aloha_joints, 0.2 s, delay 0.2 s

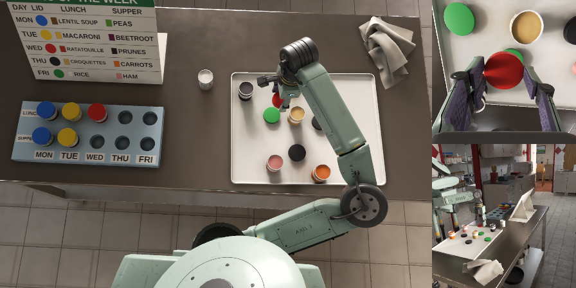R joints 74 111 -77 101 -66 98 -67, 670 -157 111, -1 0 -100, -99 -14 1, 52. Torso joints 617. Base. Camera 236 6 1129, 27 2 -96, 6 -100 -1
[1.294, 1.942, -1.346, 1.760, -1.158, 1.714, -1.172, 0.43, 0.617, 0.000, 0.000, 0.000]

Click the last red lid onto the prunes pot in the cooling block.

[1.080, 1.968, -1.392, 1.695, -1.148, 1.686, -1.034, 0.33, 0.617, 0.000, 0.000, 0.000]
